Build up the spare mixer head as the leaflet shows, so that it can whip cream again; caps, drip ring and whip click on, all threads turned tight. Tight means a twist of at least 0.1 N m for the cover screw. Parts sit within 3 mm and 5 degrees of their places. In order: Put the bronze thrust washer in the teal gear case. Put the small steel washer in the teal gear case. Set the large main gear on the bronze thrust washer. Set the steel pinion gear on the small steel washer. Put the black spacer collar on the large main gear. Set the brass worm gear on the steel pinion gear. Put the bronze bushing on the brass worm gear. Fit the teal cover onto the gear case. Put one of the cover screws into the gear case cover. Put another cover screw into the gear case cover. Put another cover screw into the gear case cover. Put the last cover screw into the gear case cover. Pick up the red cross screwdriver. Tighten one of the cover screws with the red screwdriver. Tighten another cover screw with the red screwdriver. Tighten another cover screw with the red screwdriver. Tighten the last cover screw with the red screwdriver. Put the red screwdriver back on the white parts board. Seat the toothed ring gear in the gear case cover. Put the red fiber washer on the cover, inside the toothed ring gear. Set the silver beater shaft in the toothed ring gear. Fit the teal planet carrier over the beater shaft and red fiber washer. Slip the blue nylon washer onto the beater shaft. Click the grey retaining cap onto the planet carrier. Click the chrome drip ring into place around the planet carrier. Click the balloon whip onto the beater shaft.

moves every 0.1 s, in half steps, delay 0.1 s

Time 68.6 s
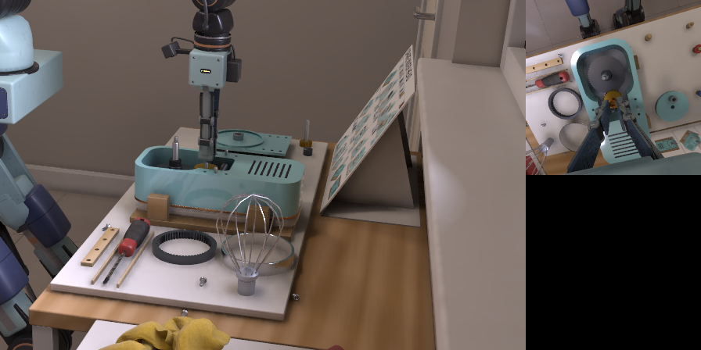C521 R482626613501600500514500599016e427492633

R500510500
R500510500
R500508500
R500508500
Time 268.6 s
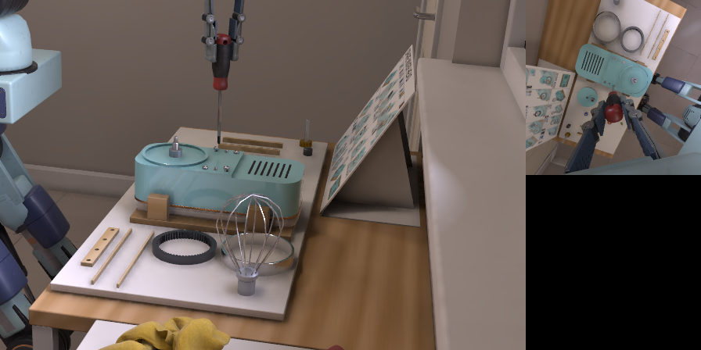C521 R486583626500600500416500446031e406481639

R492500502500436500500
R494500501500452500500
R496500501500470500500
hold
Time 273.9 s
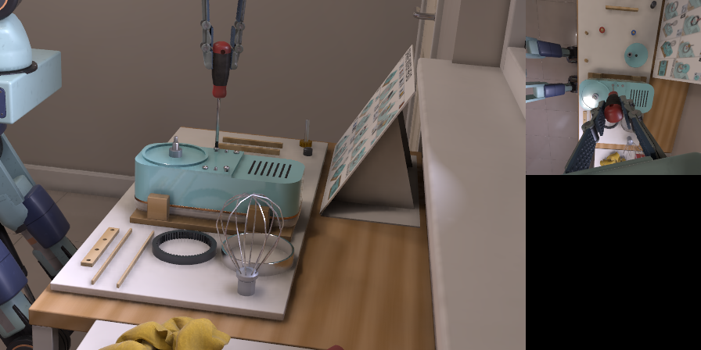C521 R486586623500600501599500514031e409482646

R496506501498554500500
R496506501498554500500
R496508501498556500500
R496508501498554500500
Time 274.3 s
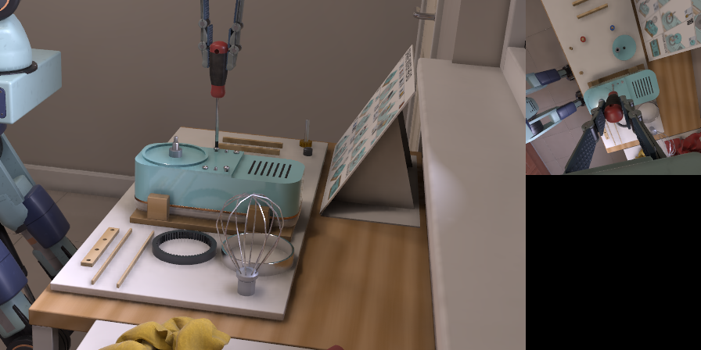C521 R485586623500600500597500474031e409482647

R498508500498554500500
R498506502498556500500
R498508502498556500500
R498508502500554500500
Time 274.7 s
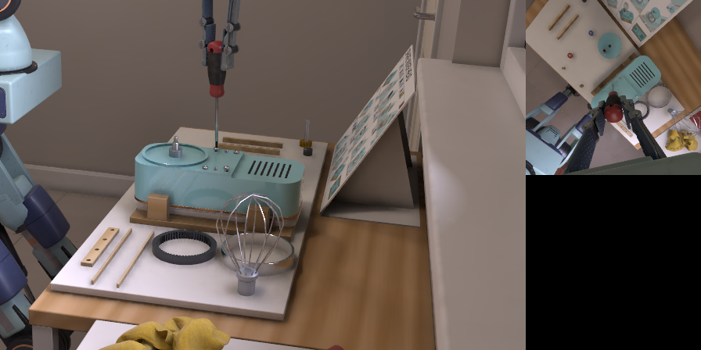C521 R484586624500600500578500437031e409482648

R498506502500554500500
R499506504498556500500
R499508504498554500500
R500506502498554500500
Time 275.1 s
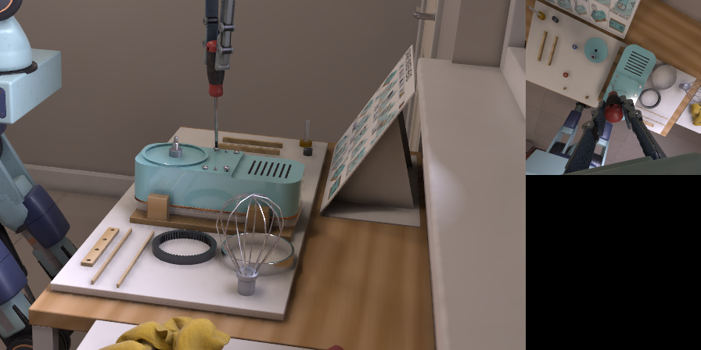C521 R484586624500600500547500412031e408482649

R500506502500556500500
R501508504498554500500
R501508504498544498500
R502508500498524498500
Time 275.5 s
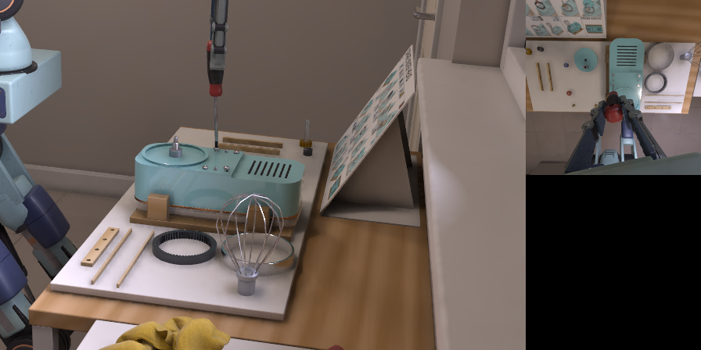C521 R484586625500600500509500400031e409482650

R502508498
hold
hold
R502496500
R502486500500492500500
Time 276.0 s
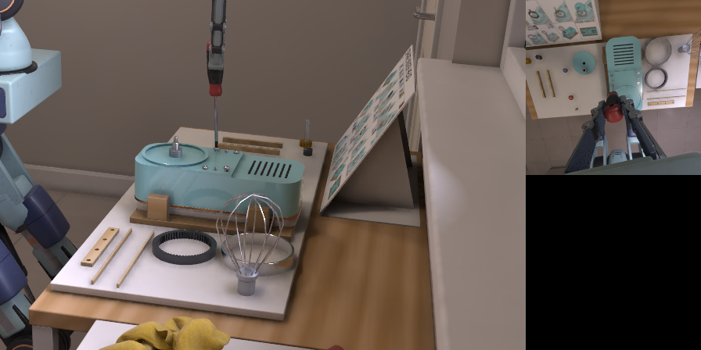C521 R483586625500600500503500400031e408482651

R502486500500456500500
R502494502500418500500
R502500502500400500500
R502500502502398500500
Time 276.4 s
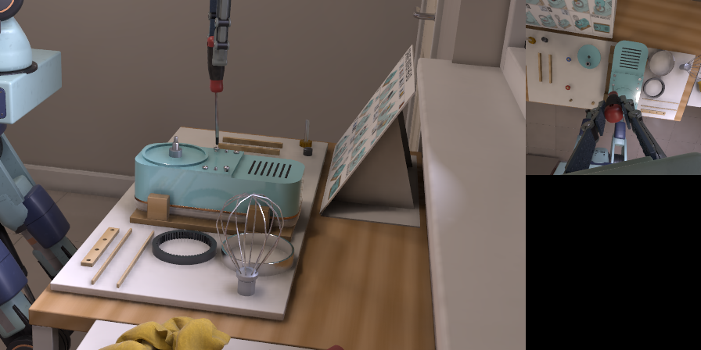C521 R484584625500600500535500406031e408482650

R500500500502396500500
R502500502502396500500
R502500502500398500500
R502500502500398500500
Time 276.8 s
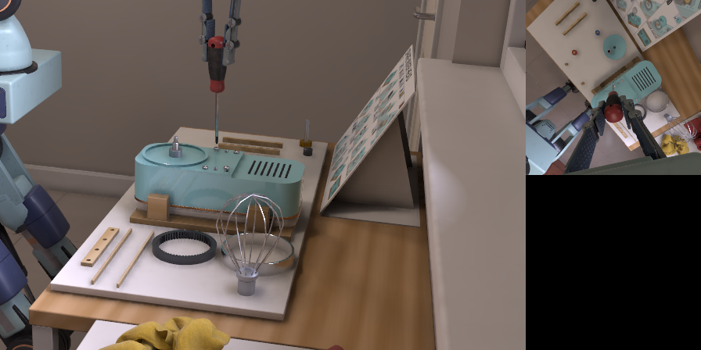C521 R484584625500600500591500459031e407481648

R500500502502396500500
R500500502502396500500
R502500502500396500500
R502500502500396500500
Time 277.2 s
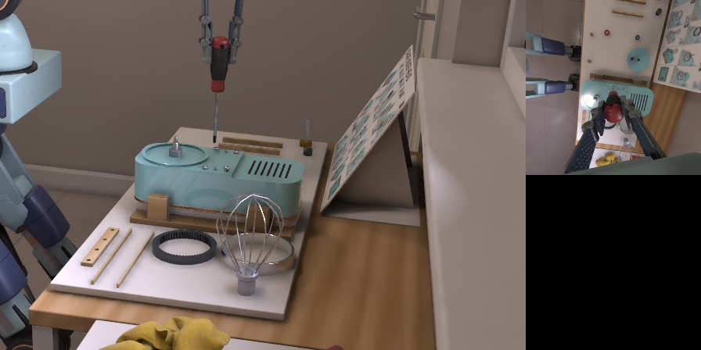C521 R485584626500600500594500535031e407481646

R502500502502396500500
R502498502502396500500
R502498502500396500500
R502500502500398500500
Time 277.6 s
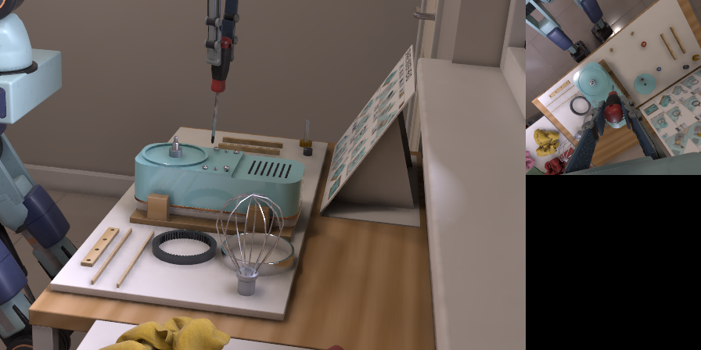C521 R485584626500600500540500592031e407481644

R502500502502398500500
R500500502502396500500
R500500502502396498500
R502500502500396498500
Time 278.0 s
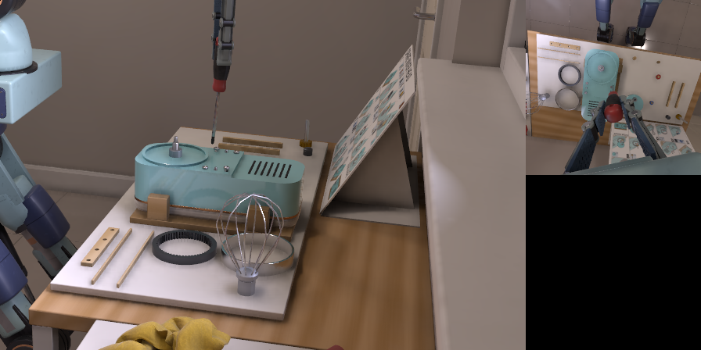C521 R486584626500600500464500593031e407481642

R502500500500396500500
R502500502500396500500e504502501
R502500502502398500500
R501498504502404500500
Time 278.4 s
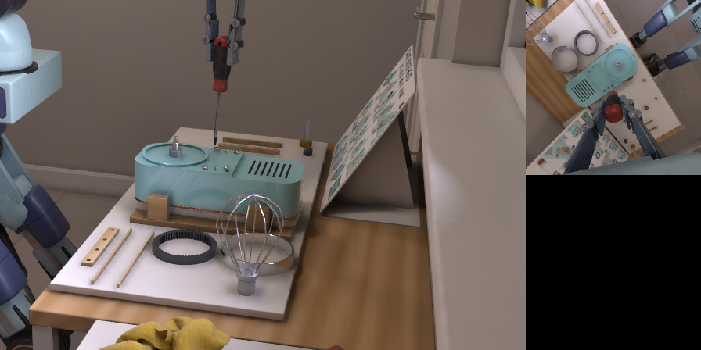C521 R486584626500600500408500540031e407481642

R500500500500440500500
R500500500500480498500
hold
R500498500500500500500
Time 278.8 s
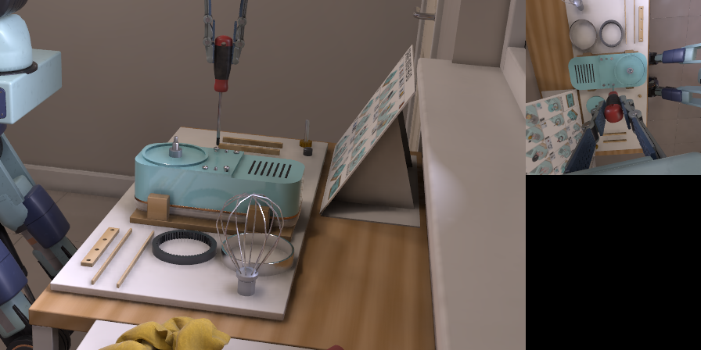C521 R486584627500600500400500494031e407481641

hold
R500500500
R498506498
R496512499
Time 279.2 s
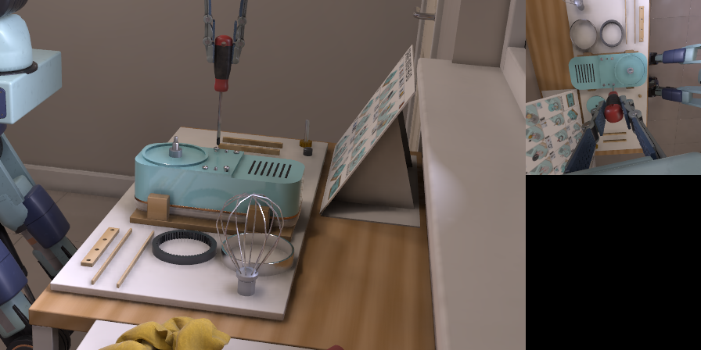C521 R486584627500600500400500494031e407481641

R498514498
R500516500500504500500
R502516500500520500500
R504514499500540500500
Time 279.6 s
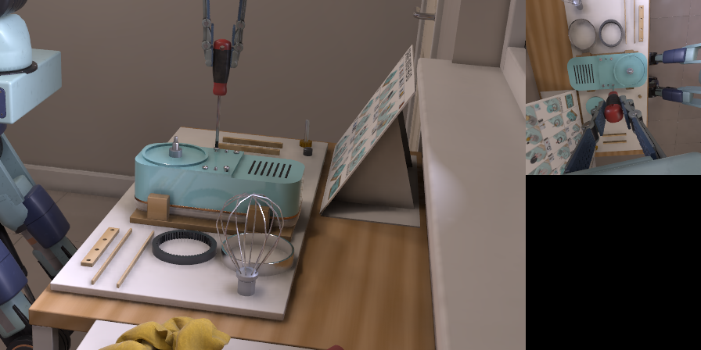C521 R486586627500600500400500495031e408482641

R504512499500548500500
R503510497500550500500
R503508497500550500500
R503508497500552500500
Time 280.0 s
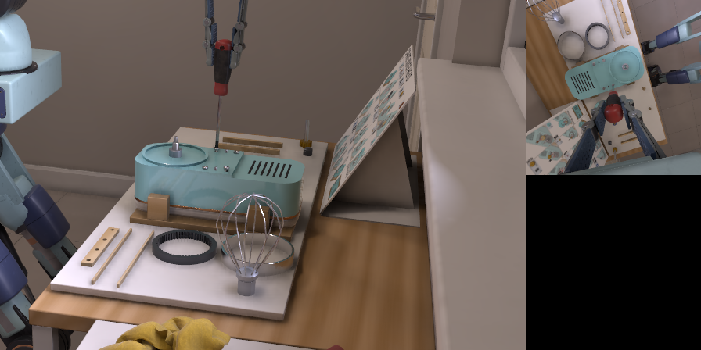C521 R487586627500600500404500528031e409482641

R503508497498550500500
R503508497498550500500
R501508496498552500500
R501506496500552500500
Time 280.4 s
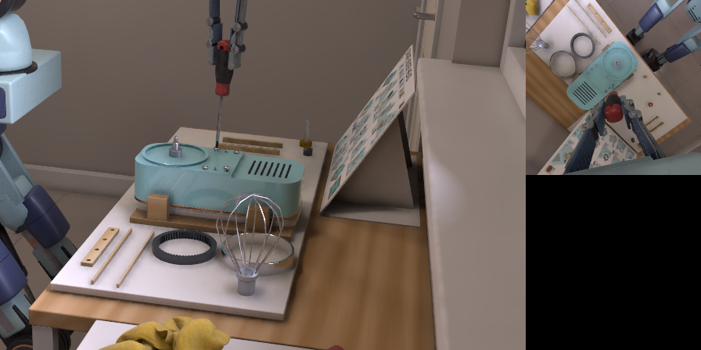C521 R487586626500600500421500561031e410482642

R501508496498550500500
R501508496498550500500
R501508496498552500500
R501508496498552500500
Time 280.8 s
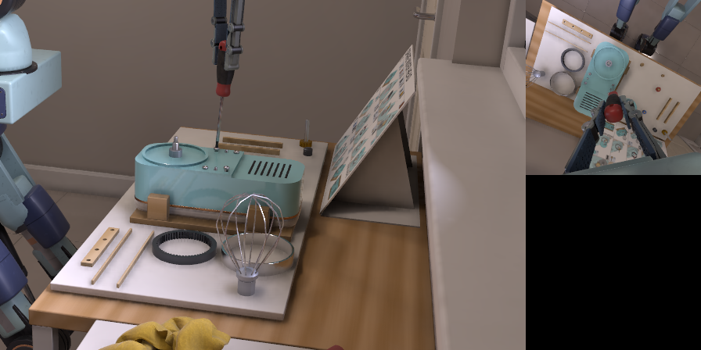C521 R488586625500600501449499586031e410482643

R499508496498550500500
R499508494498550500500
R499508494498550500500
R499508494498550500500
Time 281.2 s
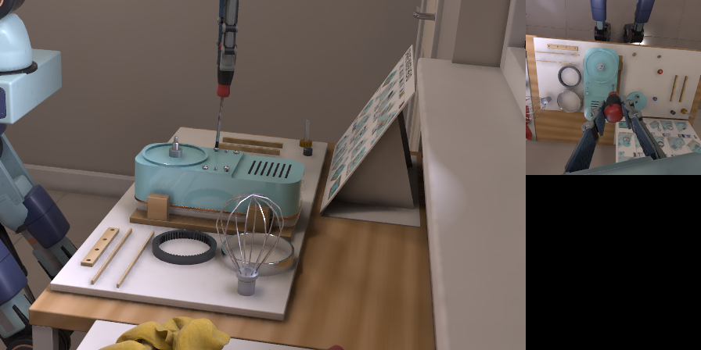C521 R488586625500600501485499599031e410482643

R499508496498552500500
R499508496498552500500
R497508497498550500500
R497508497498550500500
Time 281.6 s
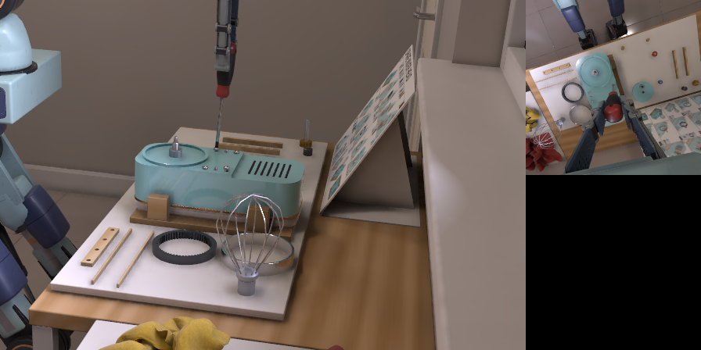C521 R488586624500600501523499597031e411483644

R497508497498552500500
R497508497498552500500
R497508497498550500500
R497508497498550500500
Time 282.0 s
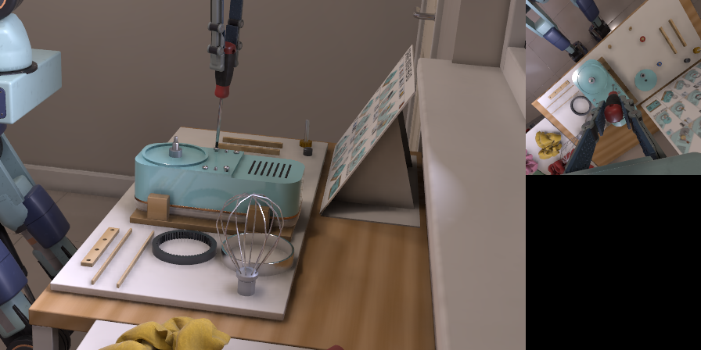C521 R487586623500600501561499579031e410482645

R497508497498552500500
R495508497498552500500
R496508499498550500500
R496508499498550500500
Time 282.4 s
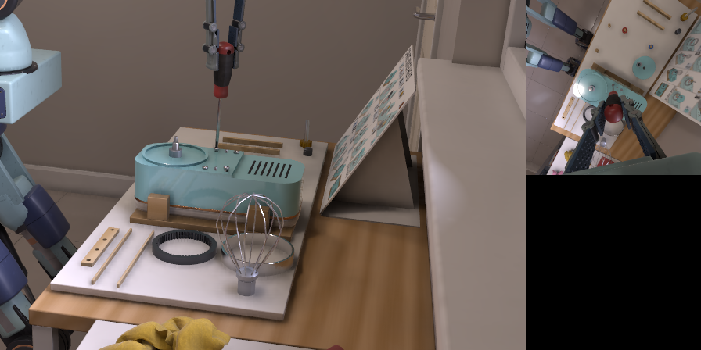C521 R486586623501600501584499555031e410482646

R498508498498552502500
R498508498498550502500
R496508499498550500500
R494508499498552500500
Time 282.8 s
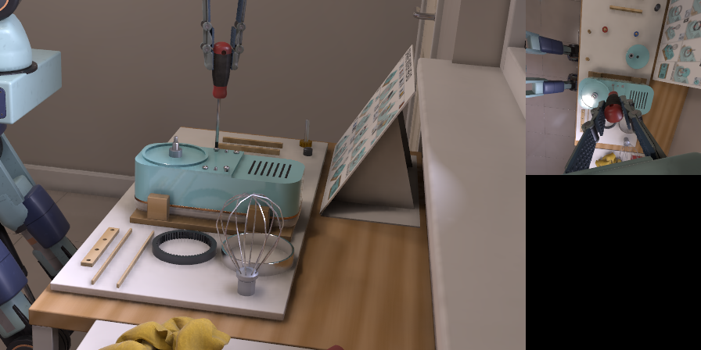C521 R486586622500600501598500520031e410482647

R496508501498550500500
R496508501498550500500
R496508501498552500500
R496508501498552500500
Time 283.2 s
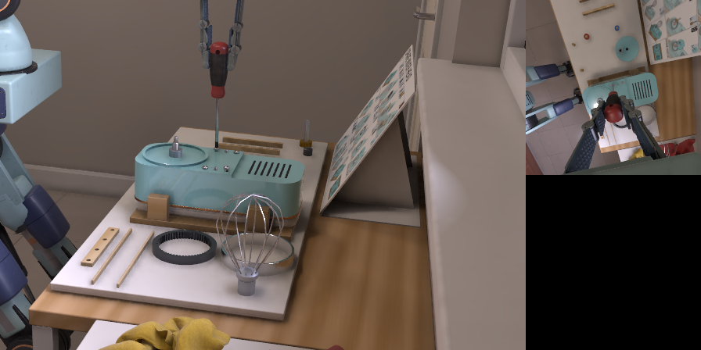C521 R485586623500600501598500483031e409482647

R498506500498552500500
R498508500498550500500
R498508500498550500500
R498506502498550500500
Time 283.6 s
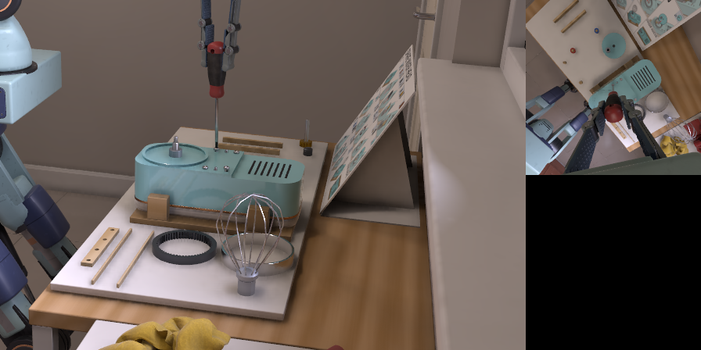C521 R484586623500600501585500447031e409482648

R498506502498550500500
R498508502498552500500
R498508502498552500500
R498508502498550500500
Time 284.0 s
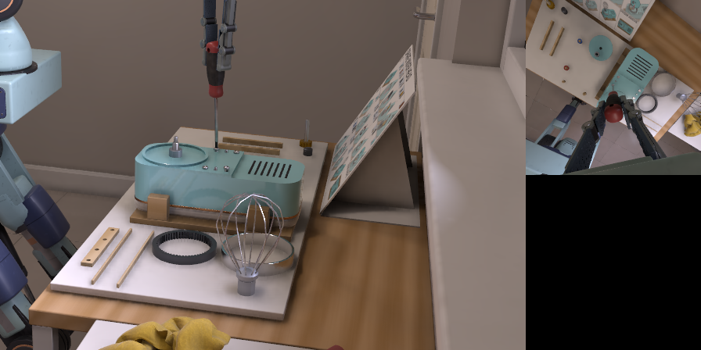C521 R484586624500600501559501419031e409482650

R500506502498550500500
R500506502498550500500
R500508502498552500500
R500508502498548500500
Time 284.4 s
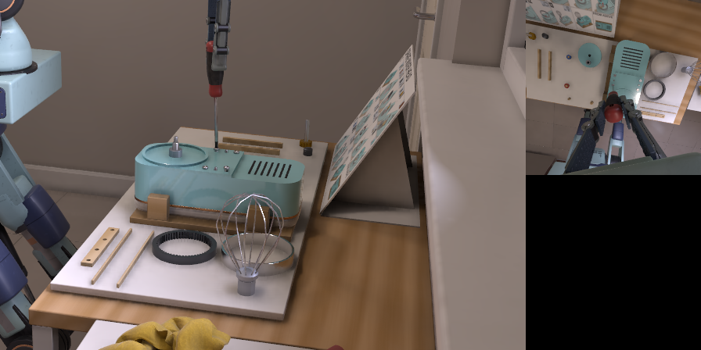C521 R483586624500600501526501403031e409482651

R500508502498530500500
hold
hold
hold
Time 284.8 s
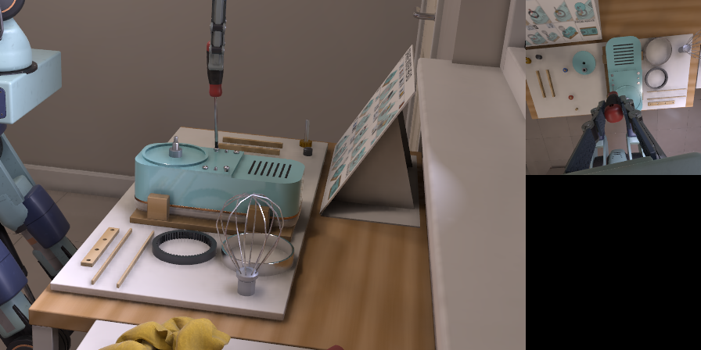C521 R483586625500600501503501400031e409482652

R500496498
R500486498498494498500
R502486500500456498500
R502494502500416500500
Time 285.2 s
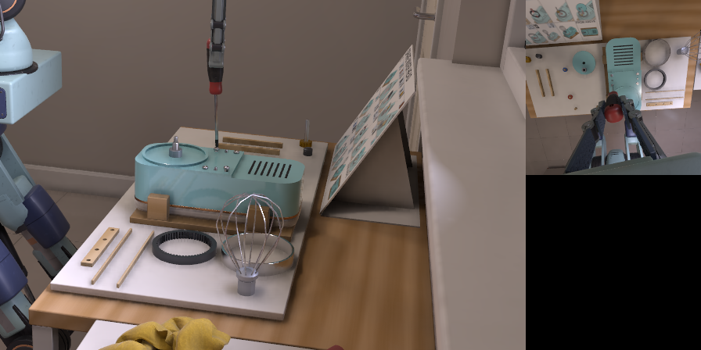C521 R483585625501600500509500400031e408482652

R502500502500400502500
R502500502502398502500
R502500502502398500500
R500500502502396500500
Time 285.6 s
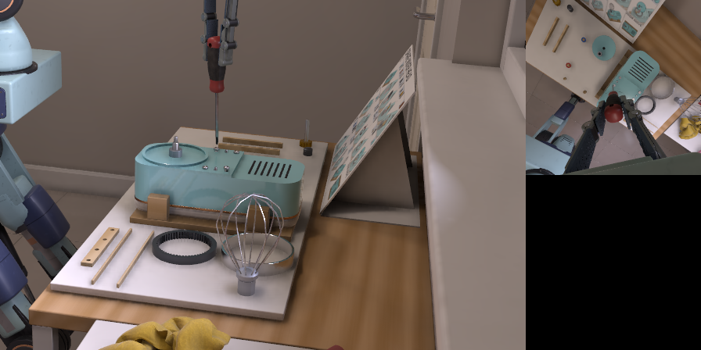C521 R484584625500600500575500434031e408482649

R500500502500396500500
R502500502500396500500
R502500502502396500500
R502500502502396500500
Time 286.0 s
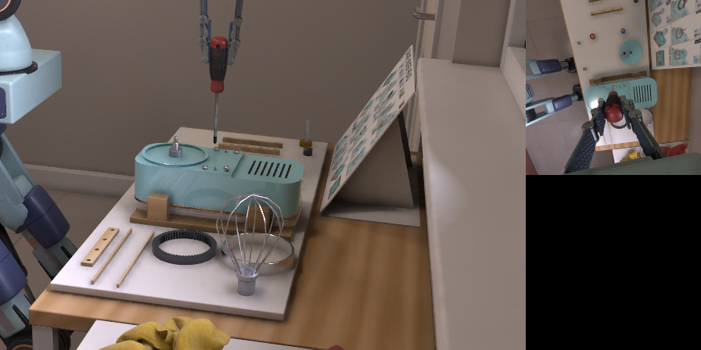C521 R484584626500600500600500506031e407481648

R502500502500396500500
R502500502500396500500
R500500502502396500500
R500500502502396500500
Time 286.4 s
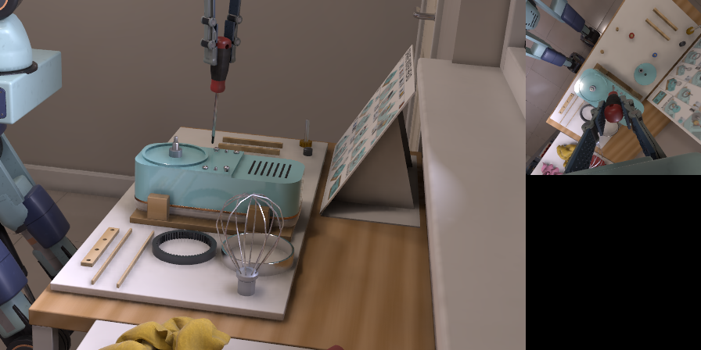C521 R485584626500600500566500575031e407481646

R502500502500396500500
R502500502500396500500
R502500502502396500500
R502498502502396500500
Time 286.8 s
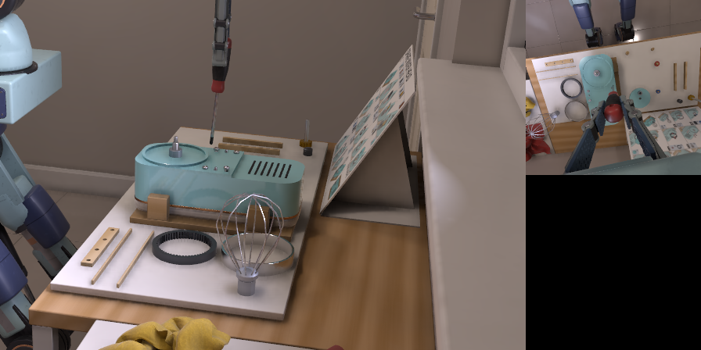C521 R485585626500600500493500600031e407481644

R502498502502396498500
R502500502500396498500e500500500
R500500502500396500500
R502500502500396500500
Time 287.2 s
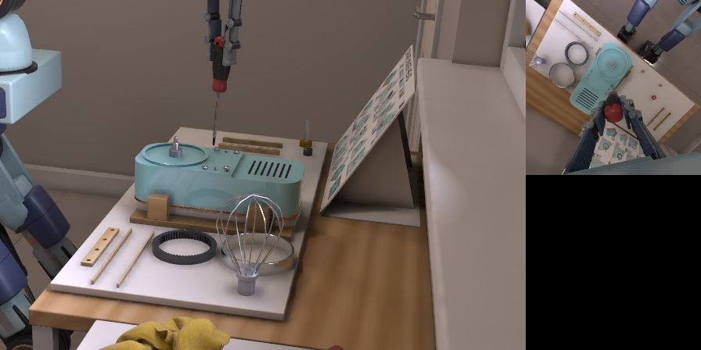C521 R486584627500600500424500565031e407481643

R502500500500396500500
R502500502502402500500
R500500502502440500500
R500500500500480500500
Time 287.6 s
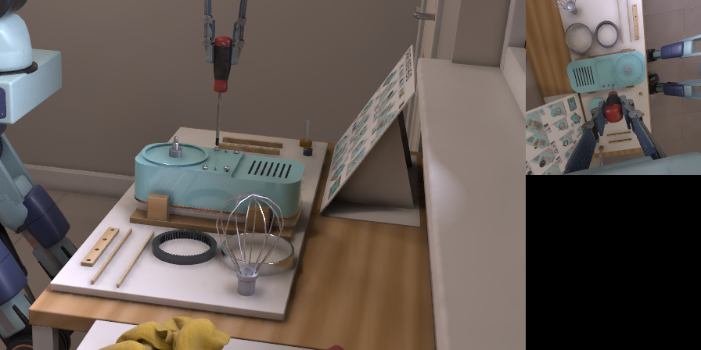C521 R486584627500600500400500498031e408482642

hold
hold
R500504500
R498512500
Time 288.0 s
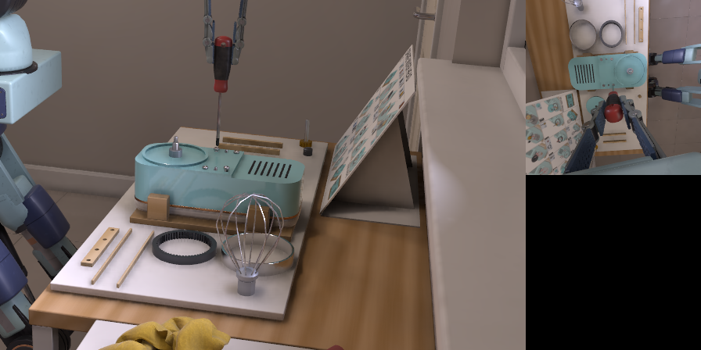C521 R486585627500600500400500494031e408482641

R498516502500510500500
R502512502500530500500
R504510499500544500500
R503510497500548500500
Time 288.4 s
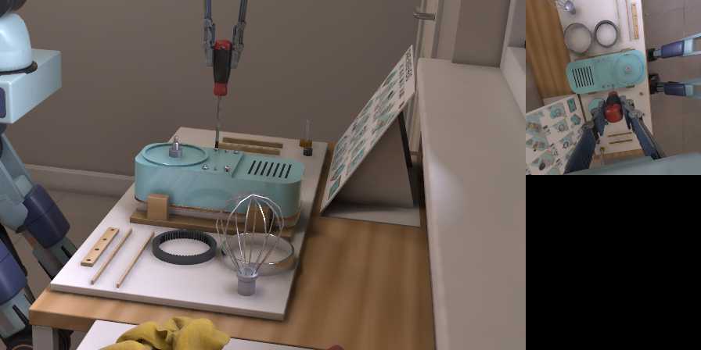C521 R486586627500600500400500509031e408482642

R503510497500548500500
R503508497500548500500
R503508497500550500500
R503506497500548498500
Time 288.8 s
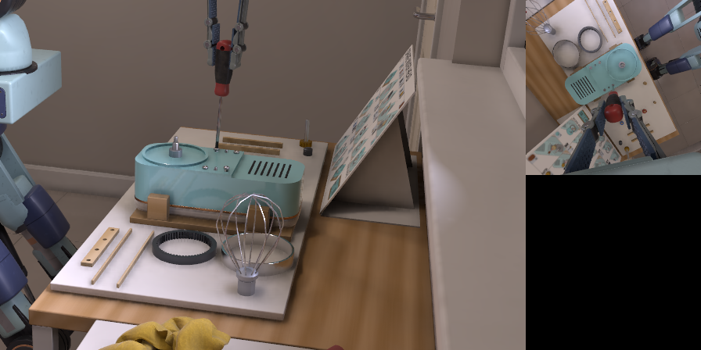C521 R487586626500600500410499544031e409482642

R502506498500548498500
R503508497498548500500
R503508495498550500500
R501508496500550498500
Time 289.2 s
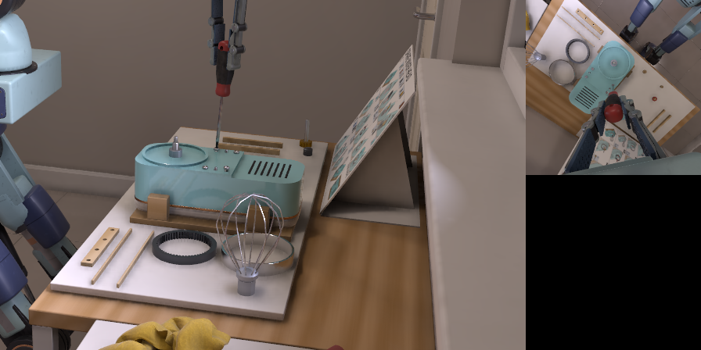C521 R488586626499600500431500573031e410482643

R501508496500550498500
R501508496498548500500
R501508496498548500500
R499508494498550498500
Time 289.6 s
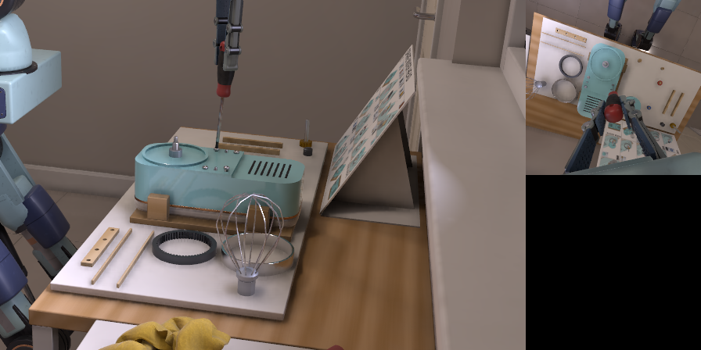C521 R488586625500600500462500593031e411483643

R499508494500548500500
R501506496498548500500
R499508496498550500500
R499508496498548500500
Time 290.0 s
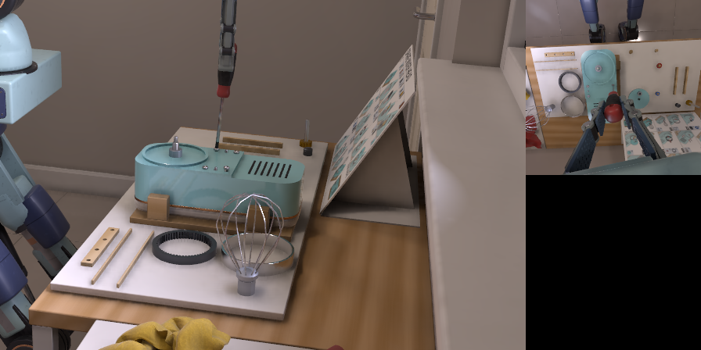C521 R488586624500600500498500600031e411483644

R499508494498548500500
R499508496498550500500
R497508497498550500500
R497508497498548500500
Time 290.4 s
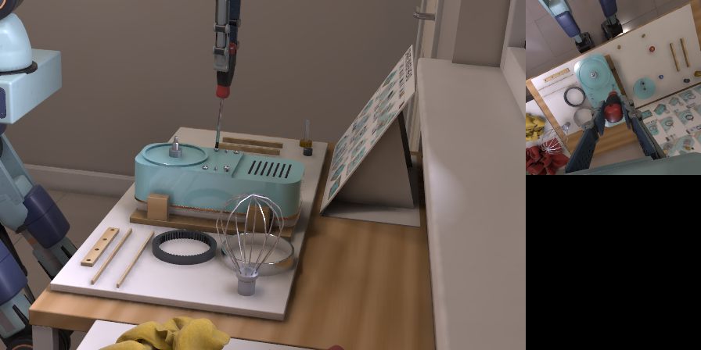C521 R488586624500600501534500594031e411483645

R497506497498548500500
R497508497498550500500
R497508495498548500500
R497506497498548500500
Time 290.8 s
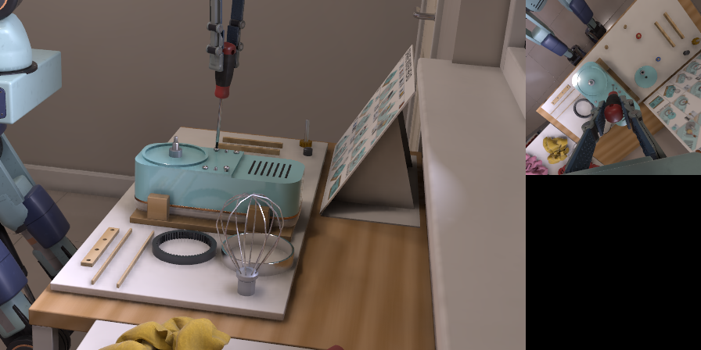C521 R487586623500600501565500576031e411483646

R495508497498550500500
R495508497498550500500
R495508497498548500500
R496508499498548500500
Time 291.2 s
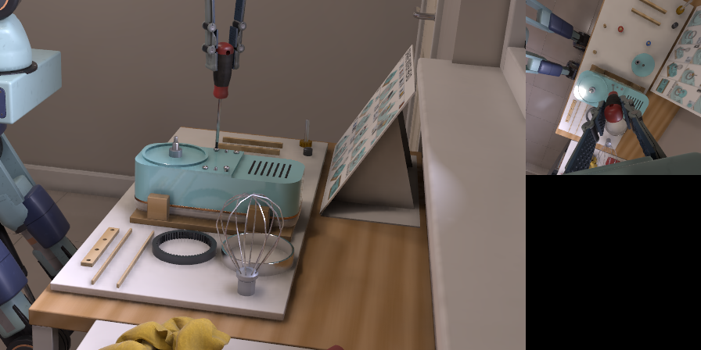C521 R486586623500600501588499548031e410482646

R496508499498550500500
R496508499498548500500
R498508498498548500500
R496508499498550500500
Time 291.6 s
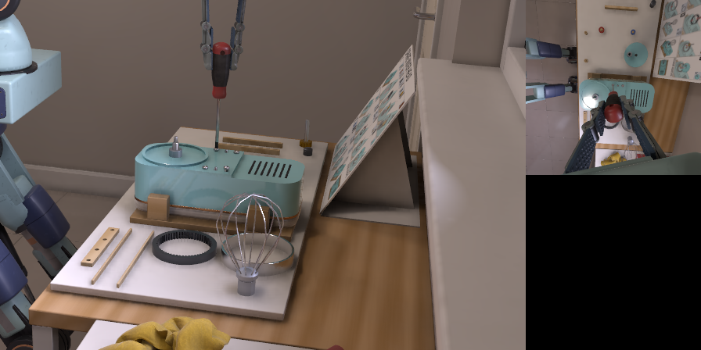C521 R485586623500600501599500514031e410482647

R496508501498550500500
R496508501498548500500
R498508500498548500500
R496508501498550500500
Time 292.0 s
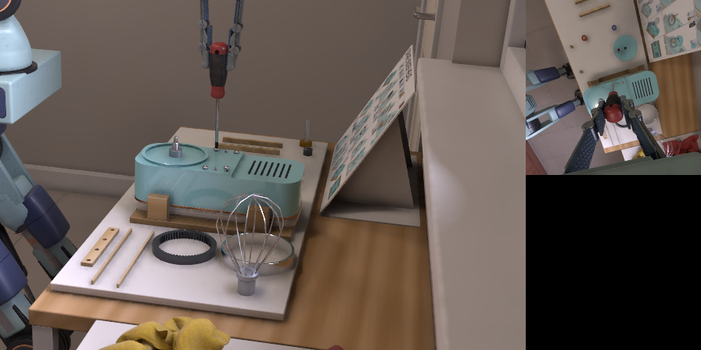C521 R485586623500600500597500478031e409482648

R496508501498550500500
R496508501498548500500
R498508500498548500500
R498508500498550500500
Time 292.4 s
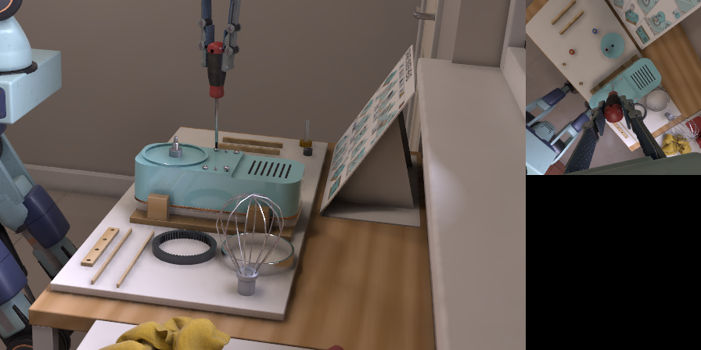C521 R484586623500600500583500445031e409482649

R498508502498550500500
R498508502498550500500
R498506502498548500500
R498508502498548500500
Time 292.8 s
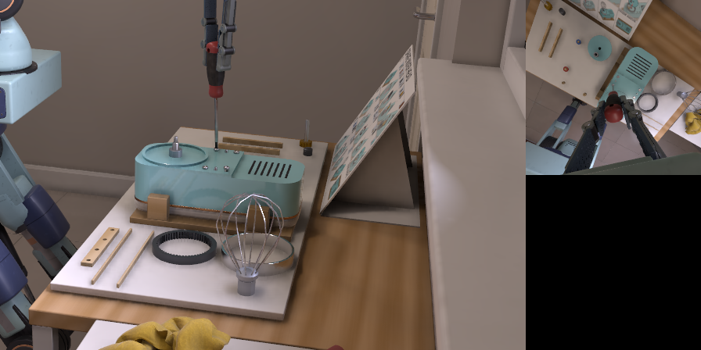C521 R484586624500600500558500418031e409482650

R498508502498550500500
R500508502498550500500
R500508502498548500500
R500506502498548498500
